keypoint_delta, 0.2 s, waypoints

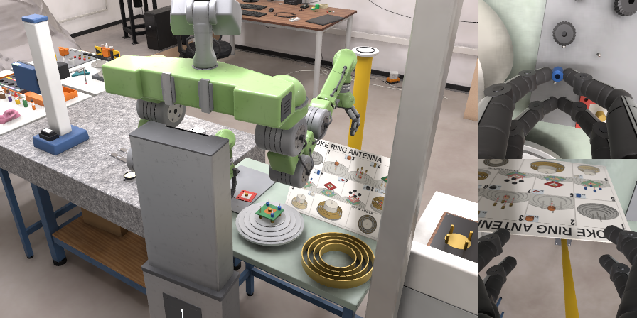R 353 794 1580, 0 100 0, -88 0 47, 100, tips 18 -58 146, 18 58 147, -18 58 147, -18 -58 147. L -72 1092 1585, 0 100 0, 39 0 92, 8, tips 18 12 147, 18 -12 148, -18 -5 146, -18 7 146. Base. Camera 1139, -1 50 86, 100 2 0

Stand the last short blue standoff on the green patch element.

R500500499504500499496500503t500500501i500500500m500500500r500500500 L504476494490499494509499506t500494497i500509497m500505498r500495498 B500500500
